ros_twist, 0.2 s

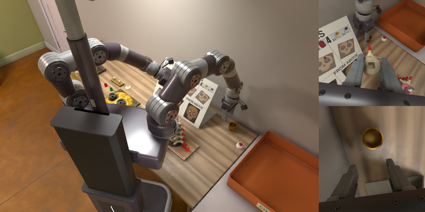R 414 -471 81, 0 0 -100, -86 52 0, 57. L 348 -215 298, 5 -81 -59, -100 -6 0, 32. Base. Camera -549 -367 1093, 67 21 -71, 25 -97 -5

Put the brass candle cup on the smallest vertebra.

right_twist: {linear: {x: -0.098, y: -0.116, z: 0.036}, angular: {x: 0.00, y: 0.00, z: 0.00}}
right_gripper: {position: 0.057}
left_twist: {linear: {x: 0.000, y: 0.000, z: 0.000}, angular: {x: 0.00, y: 0.00, z: 0.00}}
left_gripper: {position: 0.027}
cmd_vel: {linear: {x: 0.000, y: 0.000}, angular: {z: 0.00}}
